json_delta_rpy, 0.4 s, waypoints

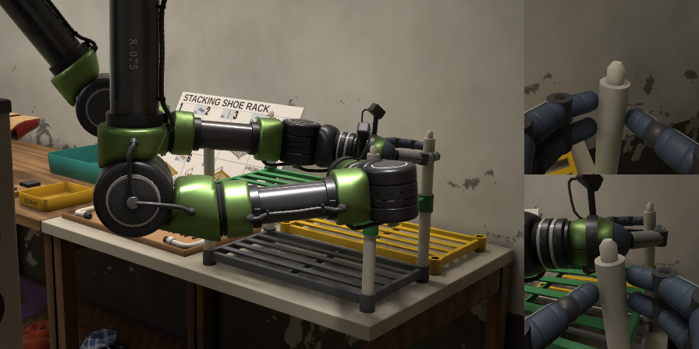R 497 -288 248, 92 38 -10, 38 -92 0, 20, tips 0 -18 144, 12 19 146, -12 19 146. L 687 -279 245, 90 -43 -11, -43 -90 -1, 20, tips 0 19 144, 12 -18 146, -12 -18 146. Base. Camera -610 -1019 541, 73 64 -22, 66 -75 1

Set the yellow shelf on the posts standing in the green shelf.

{"right": {"position": {"x": -15.2, "y": -5.0, "z": 6.7}, "rotation": {"roll": -0.1, "pitch": -0.2, "yaw": 0.1}, "grip": 0.62, "thumb": {"thumb_x": 0.0, "thumb_y": -34.3, "thumb_z": 1.8}, "index": {"index_x": 0.0, "index_y": 32.4, "index_z": 0.1}, "middle": {"middle_x": 0.0, "middle_y": 32.4, "middle_z": 0.1}}, "left": {"position": {"x": -16.2, "y": 8.7, "z": 8.9}, "rotation": {"roll": 0.0, "pitch": -0.1, "yaw": -0.1}, "grip": 0.63, "thumb": {"thumb_x": 0.0, "thumb_y": 34.2, "thumb_z": 1.3}, "index": {"index_x": 0.0, "index_y": -33.4, "index_z": 1.2}, "middle": {"middle_x": 0.0, "middle_y": -33.6, "middle_z": 1.2}}, "base": {"forward": 0.1, "left": 0.1, "turn_left": 0.0}}
